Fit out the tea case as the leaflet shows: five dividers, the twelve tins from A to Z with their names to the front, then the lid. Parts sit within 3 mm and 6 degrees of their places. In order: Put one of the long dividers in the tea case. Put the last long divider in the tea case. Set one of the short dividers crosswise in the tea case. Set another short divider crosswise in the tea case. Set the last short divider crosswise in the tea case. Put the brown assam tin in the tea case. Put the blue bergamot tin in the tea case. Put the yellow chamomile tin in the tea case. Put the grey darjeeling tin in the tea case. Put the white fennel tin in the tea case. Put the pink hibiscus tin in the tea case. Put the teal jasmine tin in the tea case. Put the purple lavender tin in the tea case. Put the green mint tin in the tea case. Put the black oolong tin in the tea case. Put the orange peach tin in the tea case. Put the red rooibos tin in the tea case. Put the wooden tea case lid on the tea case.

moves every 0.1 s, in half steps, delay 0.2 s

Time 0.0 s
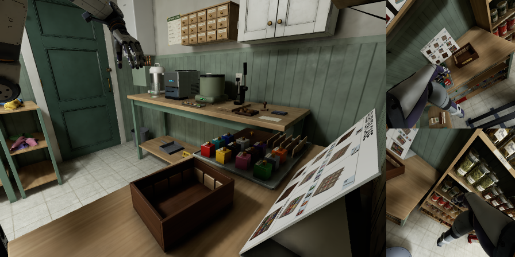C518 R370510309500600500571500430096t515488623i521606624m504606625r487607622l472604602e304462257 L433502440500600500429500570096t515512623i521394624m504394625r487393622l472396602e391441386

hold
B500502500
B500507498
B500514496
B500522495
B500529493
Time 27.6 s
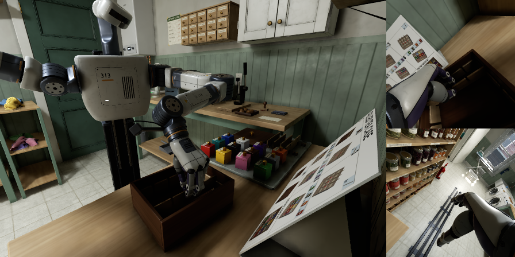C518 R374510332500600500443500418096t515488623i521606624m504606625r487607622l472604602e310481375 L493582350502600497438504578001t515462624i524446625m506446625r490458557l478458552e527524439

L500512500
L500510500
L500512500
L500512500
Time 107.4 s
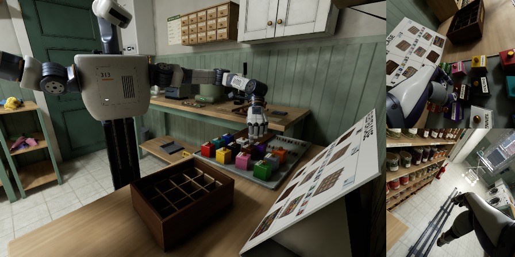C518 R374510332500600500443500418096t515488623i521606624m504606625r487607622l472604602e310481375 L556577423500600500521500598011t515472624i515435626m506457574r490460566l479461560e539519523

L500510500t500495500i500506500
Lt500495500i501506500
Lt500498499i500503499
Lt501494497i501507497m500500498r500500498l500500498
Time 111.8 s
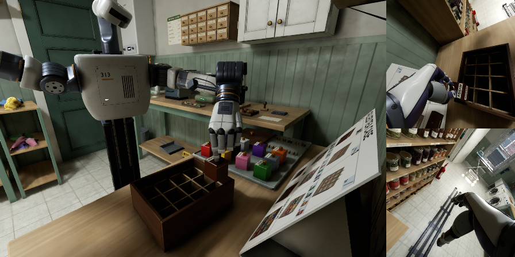C518 R374510332500600500443500418096t515488623i521606624m504606625r487607622l472604602e310481375 L513558356500600501525499597001t515465624i516442626m507456567r490459559l478460554e537528457

L503530503
L503542503499500504500
L500554503
L500562500
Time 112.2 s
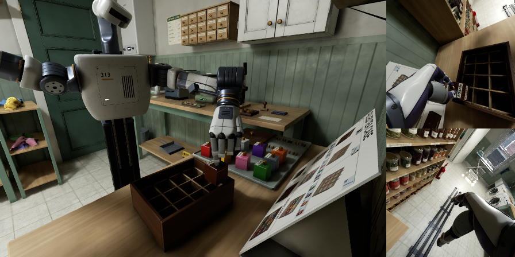C518 R374509332500600500443500418096t515488623i521606624m504606625r487607622l472604602e310481375 L513563356498600499525501597001t515465624i516442626m507456567r490459559l478460554e537531459

L500560500
L500552500
L500536500
L500522500
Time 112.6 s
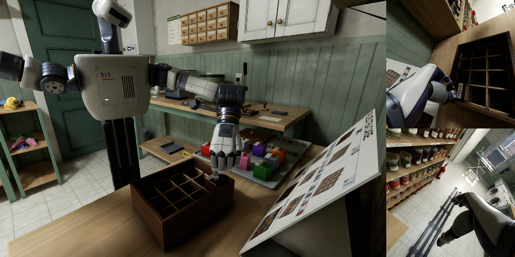C518 R374510332500600500443500418096t515488623i521606624m504606625r487607622l472604602e310481375 L513575356497600499525501597001t515465624i516442626m507456567r490459559l478460554e536536460

L500510500
hold
hold
Lt501495499i501506499
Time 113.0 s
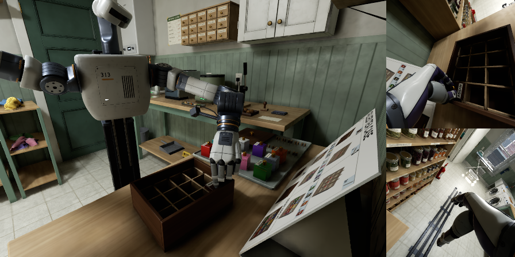C518 R374510332500600500443500418096t515488623i521606624m504606625r487607622l472604602e310481375 L513578356497600499525501597001t515465624i516442626m507456567r490459559l478460554e535538460

L500498500t500498500i500502500
L500496500t500501500i500499500
L500492500t500503500i500497500
L500472500t500504499i499496499
L500452506
L506442522500498500500t500501500m500500502r500500502l500500502
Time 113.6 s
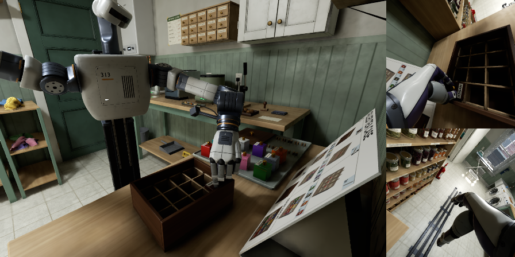C518 R374510332500600500443500418096t515488623i521606624m504606625r487607622l472604602e310481375 L513577357497600499525501597004t515468625i516440626m507457566r490459559l478460554e536537460

L512448545t500502500i499496500m500499504r500501504l500501504
L522464573500496500500i500497500r500501505e529476571
L526486597m500499504
L530500614501496499500r500500502l501500502
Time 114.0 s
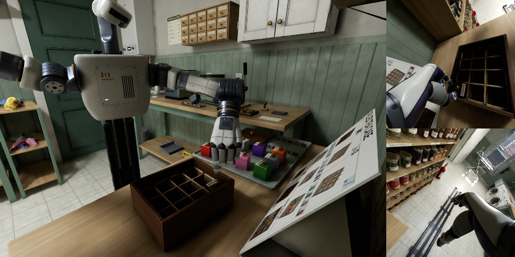C518 R373510332500600500443500418096t515488623i521606624m504606625r487607622l472604602e310481375 L514566362498600499524502597009t515470624i515436626m507456569r490460562l478461557e540532467

L533502619501496499500r500500502
L533500619501496499500m499500502
L533500617501496501500
L533500619501496501500
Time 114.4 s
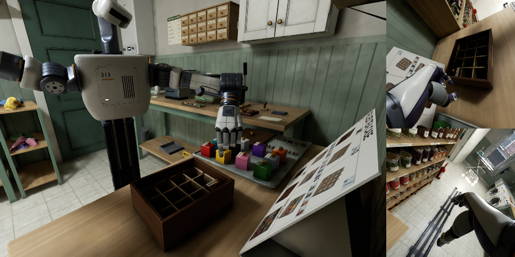C518 R374509332500600500443500418096t515488623i521606624m504606625r487607622l472604602e310481375 L521566385499600499521501598011t515471624i515434626m507456572r490460566l479461559e544529492

L533500617501496501500m500501501
L534502621501496499500
L531500618501496499500
L533500619503496500500
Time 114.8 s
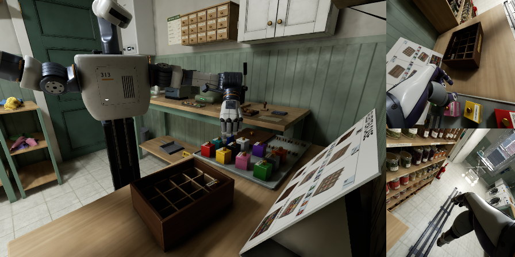C518 R374509332500600500443500418096t515488623i521606624m504606625r487607622l472604602e310481375 L527566409499600499518501598011t515471624i515434626m506456574r490460566l479461559e540520517

L533500619501496501500
L533504617500496500500
L533510617501496499500e431438584
L529526608503496500500
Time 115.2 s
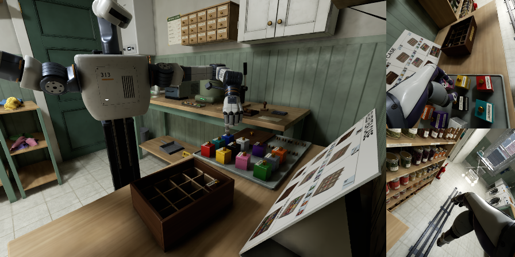C518 R374510332500600500443500418096t515488623i521606624m504606625r487607622l472604602e310481375 L534566433500600499515501599011t515471624i515434626m506457574r490460566l479461559e529505540

L528538596501496501500
L521540570
L512530545500498500500
L506516522
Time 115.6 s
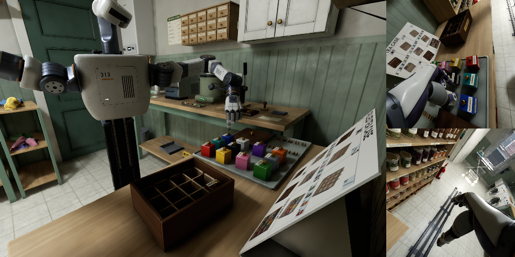C518 R373509332500600500443500418096t515488623i521606624m504606625r487607622l472604602e310481375 L540571454500600500512500599011t515471624i515434626m506457574r490460566l479461559e518498551

L503506508
hold
hold
hold
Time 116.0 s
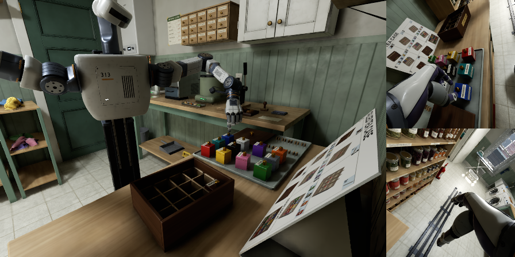C518 R373510332500600500443500418096t515488623i521606624m504606625r487607622l472604602e310481375 L541574458500600500511500599011t515471624i515434626m506457574r490460566l479461559e517497552

L499506499
L499512499
L499522499
L500528500t500496500i500505500
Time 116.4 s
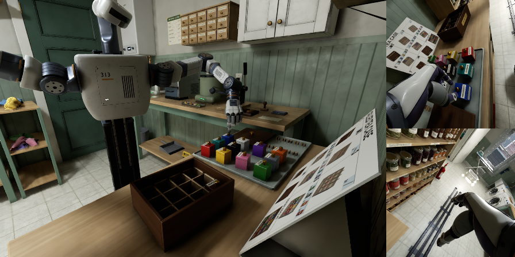C518 R374510332500600500443500418096t515488623i521606624m504606625r487607622l472604602e310481375 L541575458500600500512500599011t515471624i515434626m506457574r490460566l479461559e517497551

L500526500
L500518500t500496500i500506500
Lt500496500i500506500
L500504500i500506500
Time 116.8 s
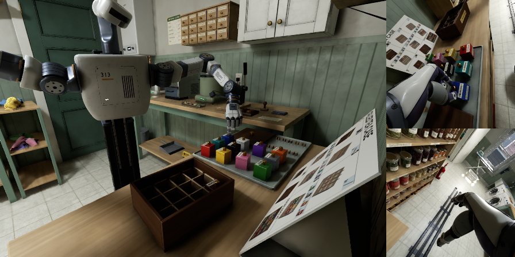C518 R374510332500600500443500418096t515488623i521606624m504606625r487607622l472604602e310481375 L541580458500600500511500599005t515468624i515439626m506457574r490460566l479461559e519498550

Lt500496500i500502499
L500502500t501497499i501505498r500500499
Lt501495498i501507497m500500497r500500497l500500498
Li501507498
Lt500494498m500500497r500500497l500500497
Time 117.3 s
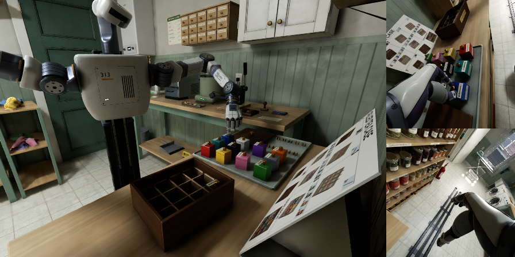C518 R374510332500600500443500418096t515488623i521606624m504606625r487607622l472604602e310481375 L541580458500600500511500599002t515466624i516442625m506457574r490460565l479461559e519498550

L500490500m500500497r500500497
L500474500m500500497r500500497l501499498
L500444500
L499412499t501494499m500500497r500499498l500499498
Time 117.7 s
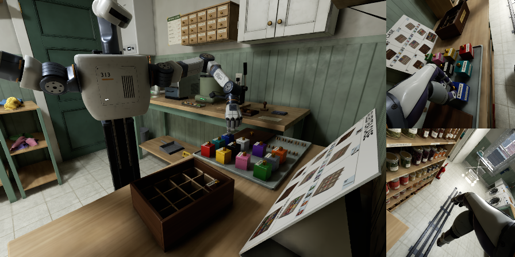C518 R374510332500600500443500418096t515488623i521606624m504606625r487607622l472604602e310481375 L541578458500600500511500599002t515466624i516443625m506456570r490460561l479461556e518498551

L496394490
L491396475
L483418448500502500500
L474450420501504501500
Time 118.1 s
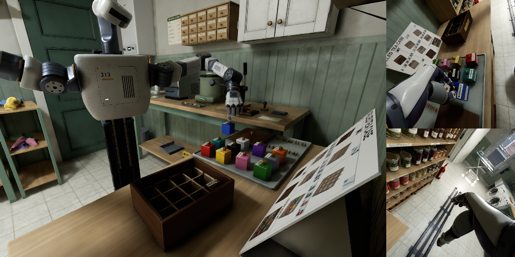C518 R373509332500600500443500418096t515488623i521606624m504606625r487607622l472604602e310481375 L540560456500600500511500599002t515466624i516443625m506456567r490459559l479460554e515496553

L466480399501504501500
L463494388500504500500
L460500385
L460500385500504500500
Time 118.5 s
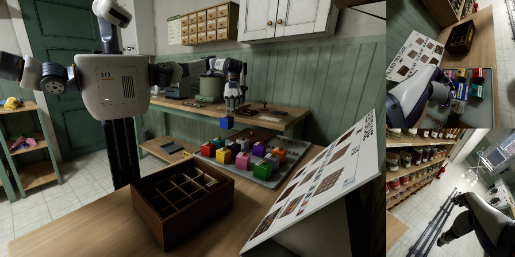C518 R374510332500600500443500418096t515488623i521606624m504606625r487607622l472604602e310481375 L534553437500600501514499599002t515466624i516443625m506456567r490459559l479460554e528503541

L460498382500504500500
L460498382499504499500e549580370
L460500382499504499500e536560369
L459500384499504499500e524550365
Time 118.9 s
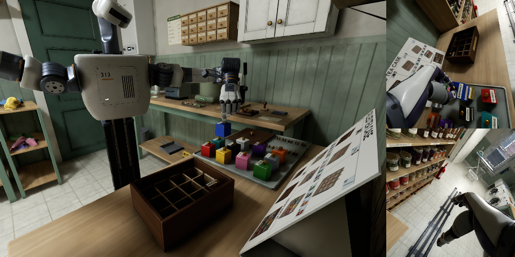C518 R374509332500600500443500418096t515488623i521606624m504606625r487607622l472604602e310481375 L526553414500600501517499599002t515466624i516443625m506456567r490459559l479460554e541520517

L458498385500504500500
L458498382499504501500
L459500384499504499500
L459500384499504499500
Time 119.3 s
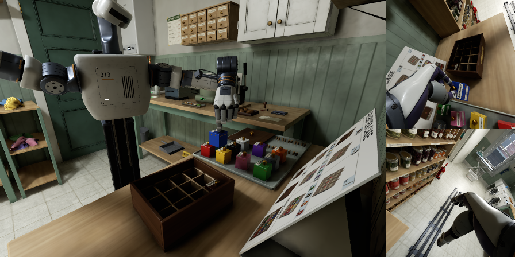C518 R374509332500600500443500418096t515488623i521606624m504606625r487607622l472604602e310481375 L518553390499600501519499598002t515466624i516443625m506456567r490459559l479460554e543529489

L459502384499504499500
L460504385497504500500
L462510389499504499500
L465518398499504499500
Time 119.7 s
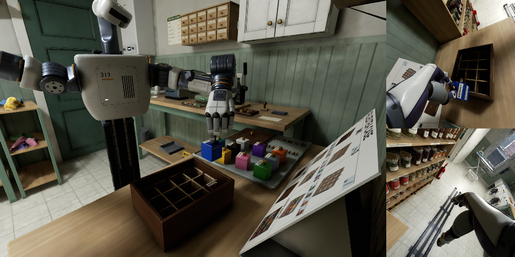C518 R374510332500600500443500418096t515488623i521606624m504606625r487607622l472604602e310481375 L509553367500600501522500598002t515466624i516443625m506456567r490459559l479460554e538532464

L471522417
L482522444499502501500e475500454
L494514469
L500506489
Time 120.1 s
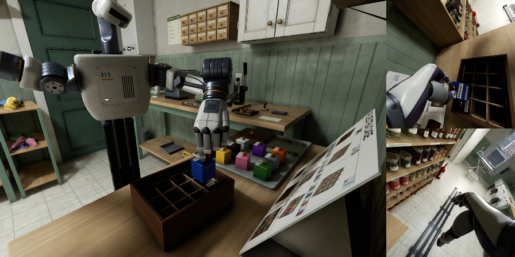C518 R373510332500600500443500418096t515488623i521606624m504606625r487607622l472604602e310481375 L503557350500600501524499597002t515466624i516443625m506456567r490459559l479460554e531533448

hold
L501500501499500499500
L500500500
hold
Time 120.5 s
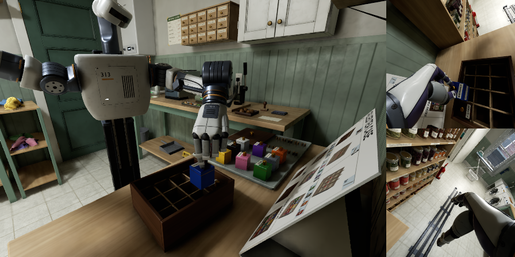C518 R374510332500600500443500418096t515488623i521606624m504606625r487607622l472604602e310481375 L503558348500600500524500597002t515466624i516443625m506456567r490459559l479460554e530532447

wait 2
L501506501501498501500
L501514501
L503530500503496503500
L501542499503496503500
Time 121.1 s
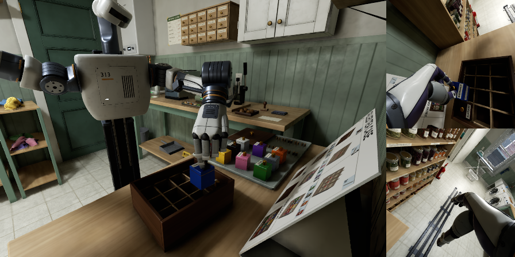C518 R374510332500600500443500418096t515488623i521606624m504606625r487607622l472604602e310481375 L503559348500600501524500597002t515466624i516443625m506456567r490459559l479460554e530533447

L500556500
L500562500
L500562500t502493498i501505499r499499499
L500552500
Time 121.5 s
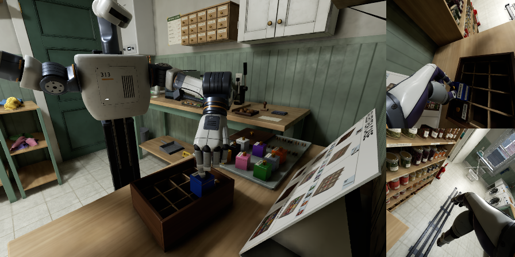C518 R374510332500600500443500418096t515488623i521606624m504606625r487607622l472604602e310481375 L503568348498600502522498598002t515466624i516443625m506456567r490459559l479460554e529538448

L500536500
L500522500
L500510500
hold
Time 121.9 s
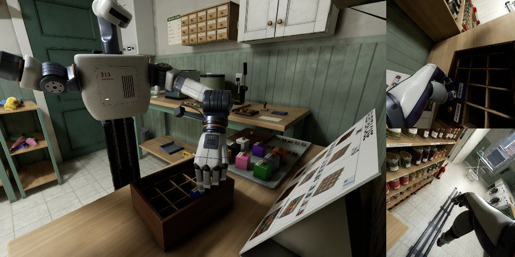C518 R374510332500600500443500418096t515488623i521606624m504606625r487607622l472604602e310481375 L503577348498600502522498598002t516466624i516442626m506456567r490458559l478460554e529542449

hold
L500500500t500497499i500503499
L500498500t500501500i500501500
Lt500502500i500498500
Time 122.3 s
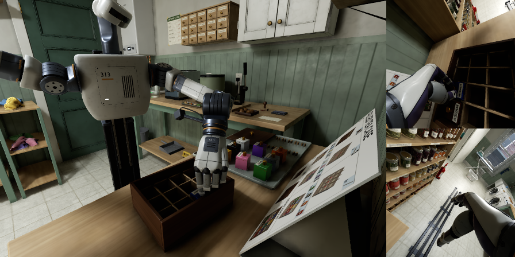C518 R374510332500600500443500418096t515488623i521606624m504606625r487607622l472604602e310481375 L503578348498600502522499598002t516466624i516442626m506456567r490458559l478460554e528542449

L500492500t500504500i500496500
L500476500
L502456504t500501500i499495500m500500501r500500501l500500501
L506444517t500499500i499498500m500500502r500501503l500500502
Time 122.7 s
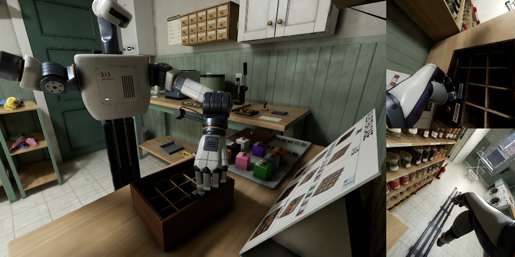C518 R374510332500600500443500418096t515488623i521606624m504606625r487607622l472604602e310481375 L503576348498600502522498598007t515470624i516439626m506456567r490458559l478460554e529541449

L514444535t500501500i499496499m500500502r500501505e525472526
L521462559t500502500m500500502r500501505l500500502
L530484581500500500500i500498500m500500502r500501503
L536500598500500500500m500500502r500500502l500500502
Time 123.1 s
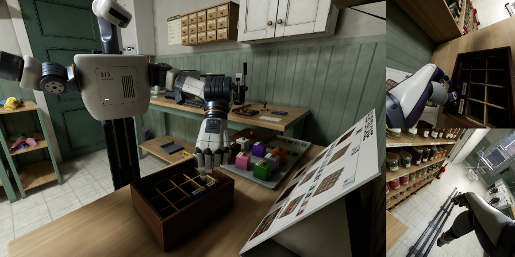C518 R373510332500600500443500418096t515488623i521606624m504606625r487607622l472604602e310481375 L506566355499600501522499598010t515471624i515435625m506456569r490460563l478460556e533536454

L541500608m500500502
L542500609500500500500m500500502r500500501
L541500608m500500502l501500501
L539502609m500500502
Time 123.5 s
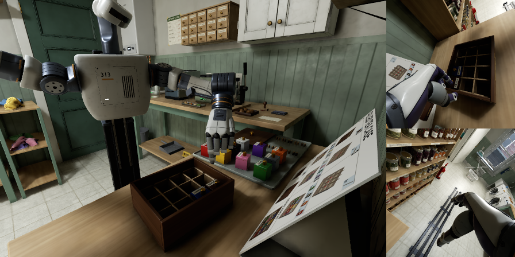C518 R374509332500600500443500418096t515488623i521606624m504606625r487607622l472604602e310481375 L513566375499600501522499598011t515472624i515434626m506456571r490460565l478460558e540536475

L538502608500500500500m500500502
L541506608m500500502l500501501
L539514607
L536528598501500499500
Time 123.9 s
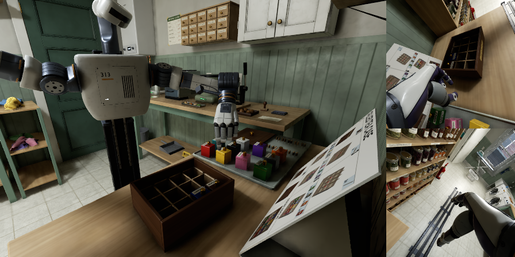C518 R374510332500600500443500418096t515488623i521606624m504606625r487607622l472604602e310481375 L521566397499600500522500598011t515472624i515434626m506457574r490460566l478460559e542531500

L530538584
L523536560
L515526536
L509514517
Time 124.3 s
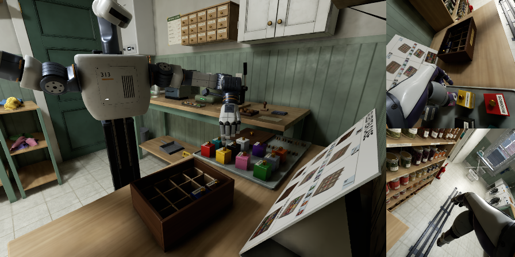C518 R374509332500600500443500418096t515488623i521606624m504606625r487607622l472604602e310481375 L528572414500600500521500598011t515472624i515434626m506457574r490460566l478461559e540523519

L503506506500500500500
hold
hold
hold
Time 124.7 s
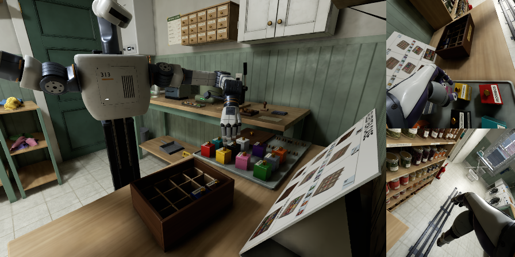C518 R374510332500600500443500418096t515488623i521606624m504606625r487607622l472604602e310481375 L529574416500600500522500598011t515472624i515434626m506457574r490460566l478461559e539522521

L500504500
L500512500
L499522499
L499528499t500495500i500506500
L499526499
L500520500i501507500
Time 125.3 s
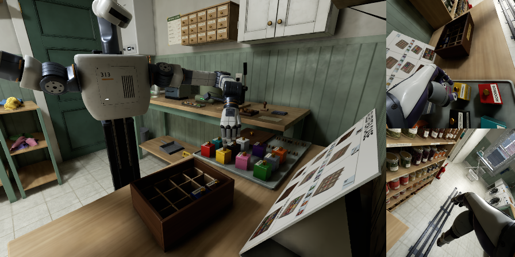C518 R374510332500600500443500418096t515488623i521606624m504606625r487607622l472604602e310481375 L529577416500600500522500598011t515471624i515434626m506457574r490460566l478461559e539523521

Lt500496500i501507500
Lt500496500i501507500
L500502500t500499500i500504499
Lt500495498i501507497m500500498r500499498l501500499
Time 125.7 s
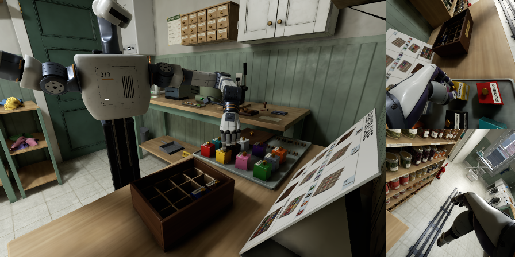C518 R374509332500600500443500418096t515488623i521606624m504606625r487607622l472604602e310481375 L529580416500600500522500598003t515467625i516441627m506457574r490460566l478461559e539523520

Lt500494498m500500497r500500497l501499497
Lt500491498i501508498m500500497
Lm500500497r500500497l500500498
L500494500t500492498m500500497r500500497l500500498
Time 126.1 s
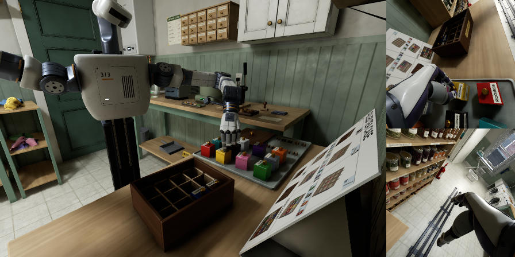C518 R374510332500600500443500418096t515488623i521606624m504606625r487607622l472604602e310481375 L529580416500600500522500598002t515467624i516443626m507456572r490460564l479460557e539523520

L500480500m500500497l500500498
L500450500
L500418500t501493498i501509497m500500497r500499499l500499499
L498398493
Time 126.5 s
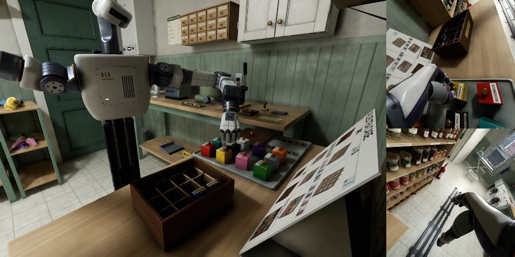C518 R374510332500600500443500418096t515488623i521606624m504606625r487607622l472604602e310481375 L529578416500600501522499598001t515466625i516443627m507456569r490460561l478460555e539522521

L492396482500502500500
L482412461e517508447
L470442436i501508498r500499499e521526420
L461468413e520538395
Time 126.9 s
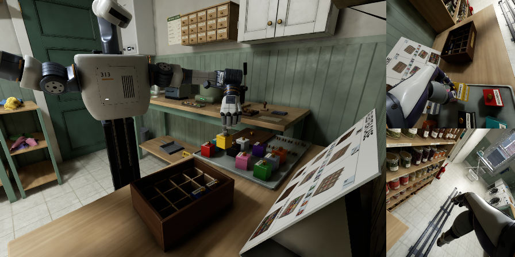C518 R373509332500600500443500418096t515488623i521606624m504606625r487607622l472604602e310481375 L528559414500600500522500597002t515467625i516443626m507456566r490459560l478459554e541522516

L454488401e514540381
L451498395
L448500392500502500500
L449500394
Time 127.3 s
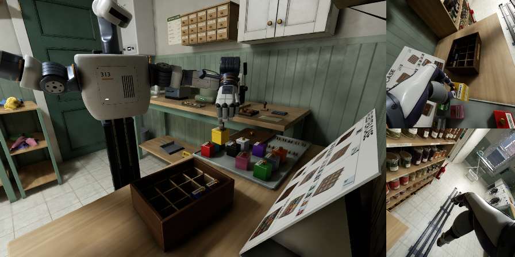C518 R374510332500600500443500418096t515488623i521606624m504606625r487607622l472604602e310481375 L520553397500600501522499597002t515467625i516443627m507456566r490458559l478459554e543529493

L451500392
L451500392
L449500394
L449502394
